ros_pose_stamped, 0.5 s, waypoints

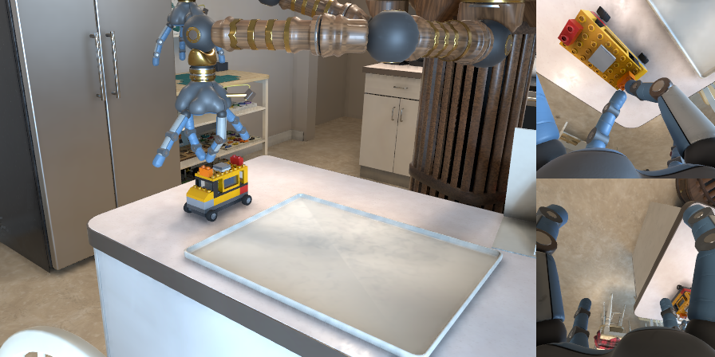R 752 -351 1233, 0 0 -100, 0 100 0, 195, tips 0 -110 179, 109 0 179, 0 109 179, -109 0 179. L 841 171 1070, 0 1 -100, -50 87 1, 4, tips 0 12 179, 146 0 158, 0 -12 179, -146 0 157. Base. Camera 1128 1309 1439, -35 -87 -35, -93 37 1
right_pose: {position: {x: 0.7518, y: -0.3510, z: 1.2325}, orientation: {x: 0.000, y: -1.000, z: 0.000, w: 0.001}}
right_gripper: {position: 0.1954}
right_thumb: {thumb_x: 0.0000, thumb_y: -0.1096, thumb_z: 0.1789}
right_index: {index_x: 0.1094, index_y: 0.0000, index_z: 0.1790}
right_middle: {middle_x: 0.0000, middle_y: 0.1094, middle_z: 0.1790}
right_ring: {ring_x: -0.1094, ring_y: 0.0000, ring_z: 0.1790}
left_pose: {position: {x: 0.8411, y: 0.1709, z: 1.0705}, orientation: {x: -0.258, y: 0.966, z: 0.003, w: 0.000}}
left_gripper: {position: 0.0039}
left_thumb: {thumb_x: 0.0000, thumb_y: 0.0119, thumb_z: 0.1788}
left_index: {index_x: 0.1456, index_y: 0.0000, index_z: 0.1575}
left_middle: {middle_x: 0.0001, middle_y: -0.0116, middle_z: 0.1787}
left_ring: {ring_x: -0.1457, ring_y: -0.0001, ring_z: 0.1575}
base: {forward: 0.0000, left: 0.0000, turn_left: 0.000}

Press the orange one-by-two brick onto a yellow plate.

right_pose: {position: {x: 0.7514, y: -0.3511, z: 1.2327}, orientation: {x: 0.000, y: -1.000, z: 0.000, w: 0.002}}
left_pose: {position: {x: 0.8081, y: 0.1636, z: 1.1471}, orientation: {x: -0.258, y: 0.966, z: 0.003, w: 0.000}}
left_gripper: {position: 0.0477}
left_thumb: {thumb_x: 0.0000, thumb_y: 0.0341, thumb_z: 0.1787}
left_index: {index_x: 0.1465, index_y: 0.0000, index_z: 0.1572}
left_middle: {middle_x: 0.0001, middle_y: -0.0339, middle_z: 0.1787}
left_ring: {ring_x: -0.1455, ring_y: -0.0001, ring_z: 0.1576}
